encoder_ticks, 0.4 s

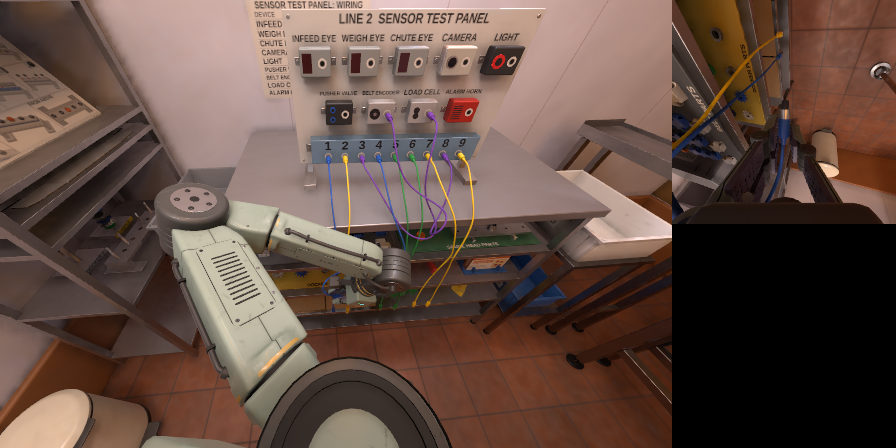R joints -57 102 108 144 -73 -97 -13, 537 61 720, 14 47 -87, -95 -19 -26, 13. Torso joints 581. Base. Head 10 45. Camera 236 13 1313, 70 12 -71, 17 -99 0
1401,3213,3281,3688,1223,943,1904,13,581,0,0,2048,2161,2560

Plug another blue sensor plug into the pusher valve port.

1243,3265,2984,3652,939,925,1952,0,581,0,0,2048,2160,2559
